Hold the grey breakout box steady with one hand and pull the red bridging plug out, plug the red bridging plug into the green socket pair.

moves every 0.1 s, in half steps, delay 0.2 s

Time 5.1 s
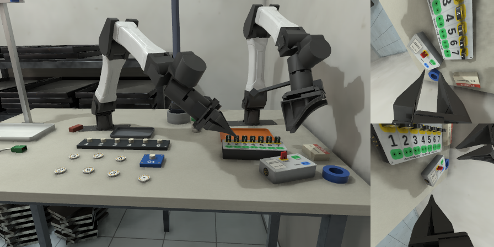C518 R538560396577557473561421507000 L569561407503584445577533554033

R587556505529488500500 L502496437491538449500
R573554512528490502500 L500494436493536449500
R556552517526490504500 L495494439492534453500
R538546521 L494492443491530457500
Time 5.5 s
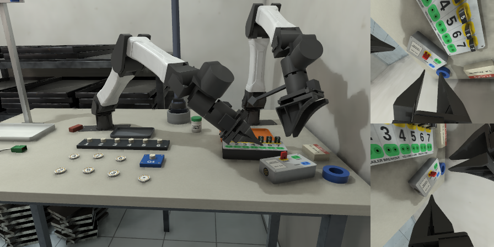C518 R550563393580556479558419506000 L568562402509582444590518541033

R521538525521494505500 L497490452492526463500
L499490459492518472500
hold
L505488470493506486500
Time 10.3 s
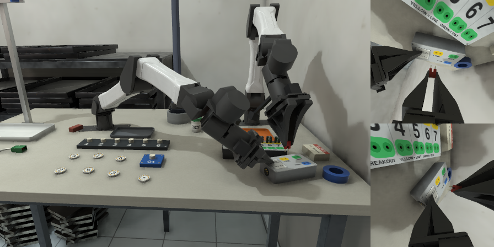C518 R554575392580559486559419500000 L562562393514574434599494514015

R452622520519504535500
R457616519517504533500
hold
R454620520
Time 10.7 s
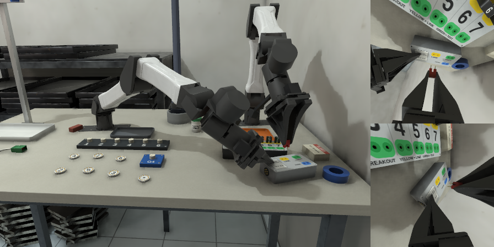C518 R554574392581557486558419501000 L563563395515577438599492514015

hold
L502484500
L512486501496500501500
L526490502494502501500
L539496507
L551504512496502501500
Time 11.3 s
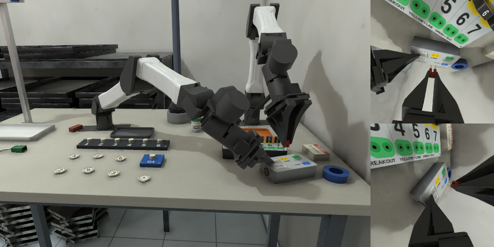C518 R554574392581557486558418501000 L564563395515577438599492514015

L546524515502504500500
L531540507506504501500
L516540502
L509538496
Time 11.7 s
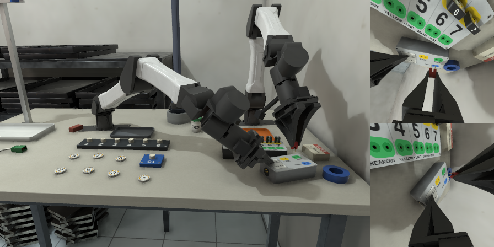C518 R554574392581557486558418501000 L571567398516579441598491516015

hold
hold
hold
hold
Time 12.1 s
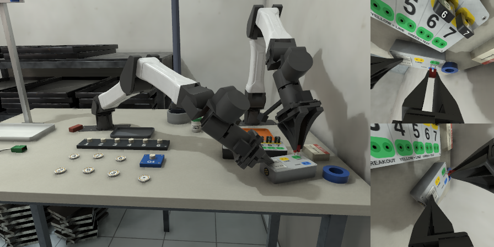C518 R554574392581557486558418501000 L572569398515579441599492514015

hold
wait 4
L505524505504506499500
L506528508507508497500
hold
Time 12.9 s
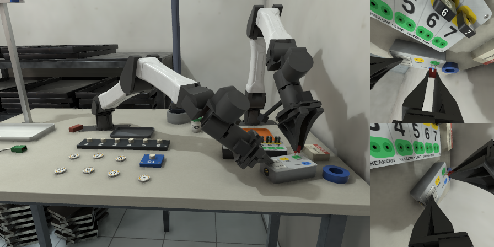C518 R554574392581557486558418501000 L572569398515579440599492514015

L506528508506506501500
L505528505
L503530507
L501536513507504504500
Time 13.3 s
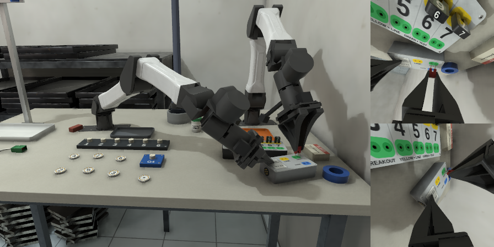C518 R554574392581557486558418501000 L573570398515579441599491512015

L500542518512504503500
L499544520
L501546525514502503500
hold
hold
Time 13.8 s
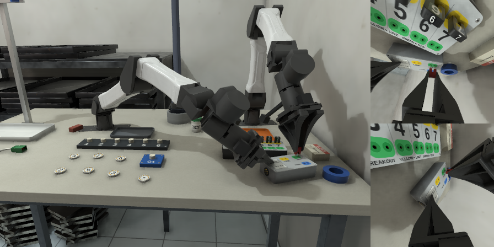C518 R554574392581557486558418501000 L573570399514579441599491511015

L502500511504502501500
L504462499496502501500
L513456499490494500500
L520464504490488500500
L509484504492490500500
L497510505500492500500
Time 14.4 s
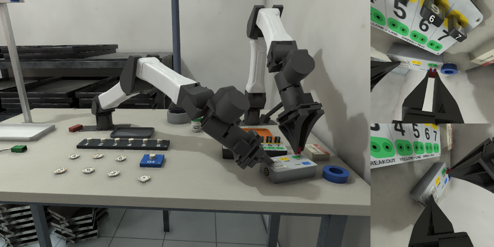C518 R554574392581557486558418501000 L573569398515578440599491512015

L493524505
L493524505
hold
hold
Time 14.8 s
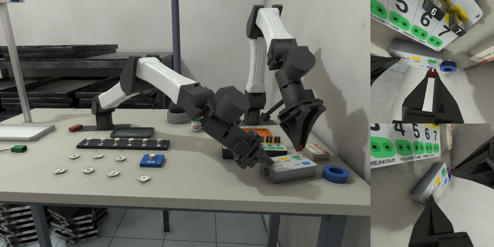C518 R554574392581557486558418501000 L573568398515578439599492514015

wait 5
L495524505504500499500
L492526506
L490530506
L493532505
L493530503
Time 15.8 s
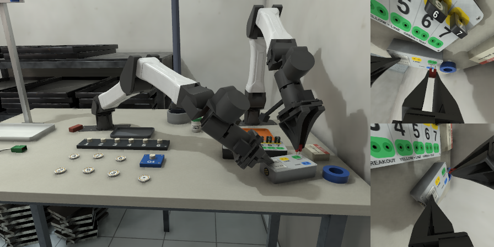C518 R554574392581557486558418501000 L573569399515578439599492515015

L498530502504498499500
L498534510506498499500
L496542516511498498500
L498544520513500499500
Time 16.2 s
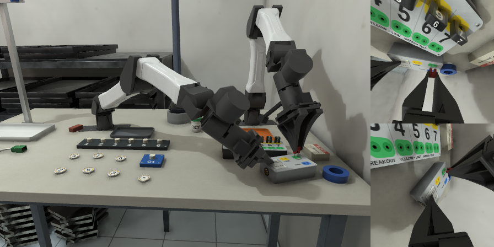C518 R554574392581557486558418501000 L572570399515579440599492514015

L497546522
L499548524515500499500
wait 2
L498498510504498499500
L498458498496498499500
L505446497494502501500
L511448498494504501500
L506478499496502501500
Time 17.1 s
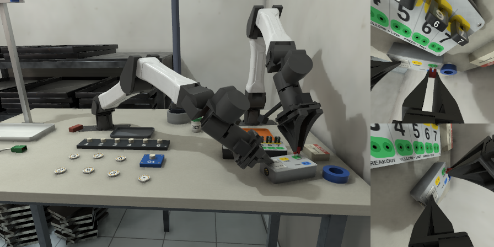C518 R554574392581557486558418501000 L572570399515579440599491514015

L498514502500500500500
L495528503
hold
hold
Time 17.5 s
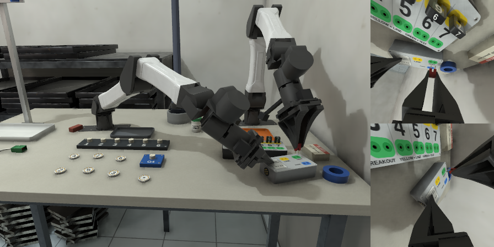C518 R554574392581557486558418501000 L573568399515578440599491514015

L498522502
L498520500502498500500
hold
L498520500
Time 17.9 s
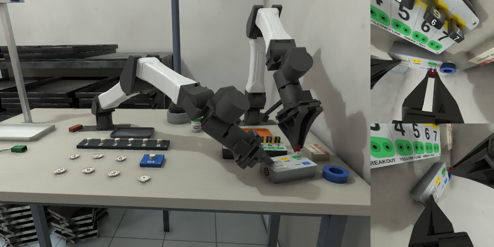C518 R554574392581557486558418501000 L572569400515578440599491514015

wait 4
L495520497
L494522492
L494524492
hold
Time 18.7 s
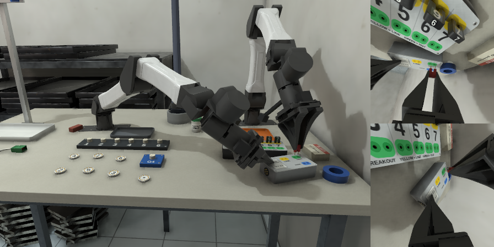C518 R554574392581557486558418501000 L572569400515579440599491514015

L494518490
L495522495
L495530503506498499500
L495540513510500500500
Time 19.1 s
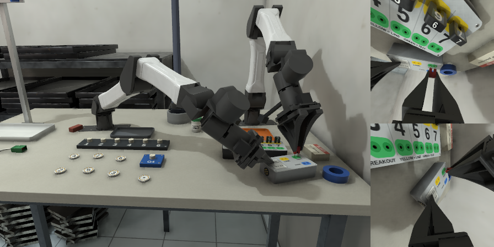C518 R554574392581557486558418501000 L572570399515579440599491514015

L495544521514500501500
L495544523
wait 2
L499562539522502501500
L501582560532504503500
L500608592548506505500
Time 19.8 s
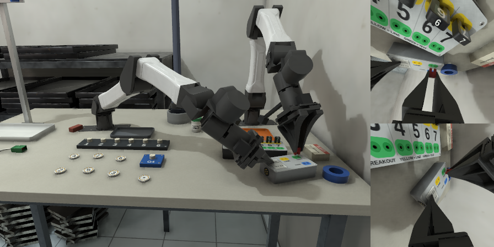C518 R554574392581557486558418501000 L572571399515579440599492514015

L495630620560506505500
L494632626564506506500
L495626622562504506500
L498604600552504504500
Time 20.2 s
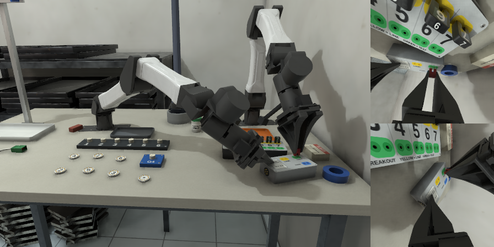C518 R554574392581557486558418501000 L572572399514579440599492513015

L498580573538504503500
L501554541522504501500
L501524513508504502500
L501488496498504502500
L501462488492504500500
L501484494496504501500
L501514504502504500500
L501522506
L501522506504502501500
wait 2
R465592517515504526500 L501510504502502500518
R475558513511502517500 L502502502500500500500
R486512507504502509500 L502500502
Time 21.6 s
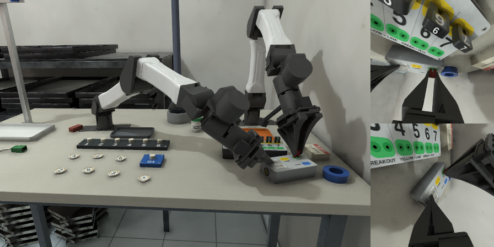C518 R554574392581557486558418501000 L572572399515578440599491513015

R493466503500500502500 L500494502
R500426500495500497500 L494464499496500501500
R498390500493500494500 L490430498493500503500
R485380503495498497500 L492406500487498501500
R466376505495498497530 L495386505482498500519
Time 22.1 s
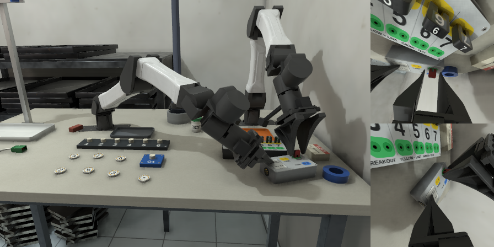C518 R554572392581557486558418501000 L572572399515578440599491513033

R445374508491498494500 L493386529480498498500
R426376508488498491500 L493406560484498496500
R421396507488498491500 L491428574489498495500
R432416501 L493452574493498496500
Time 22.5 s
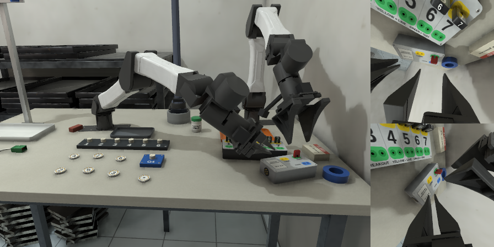C518 R551562393581557486558418501030 L571559399515573434599492514052

R457438498 L498484563
L502506546
hold
hold
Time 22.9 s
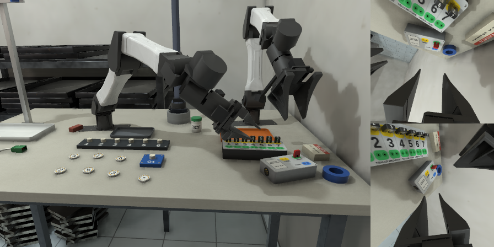C518 R541554393581556484557418501030 L570549406515567428599493514052

hold
L501510521
hold
hold
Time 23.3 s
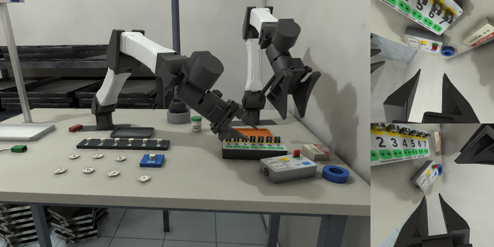C518 R541555393581556484557418502030 L570550407515568429599492514052

hold
hold
hold
hold
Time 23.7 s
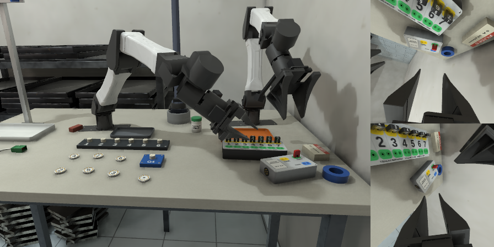C518 R541555393581556484557418502030 L570550407515568429599492514052

hold
hold
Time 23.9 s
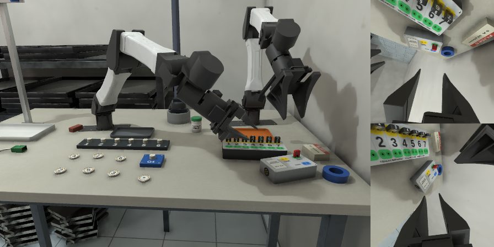C518 R541555393581556484557418502030 L570550407515568429599492514052

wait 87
R500462502
hold
hold
hold
hold
hold
hold
hold
hold
hold
hold
hold
hold
hold
hold
hold
hold
hold
hold
hold
hold
hold
hold
hold
hold
hold
hold
hold
hold
hold
hold
hold
hold
hold
hold
hold
hold
hold
hold
hold
hold
hold
hold
hold
hold
hold
hold
hold
hold
hold
hold
hold
hold
done
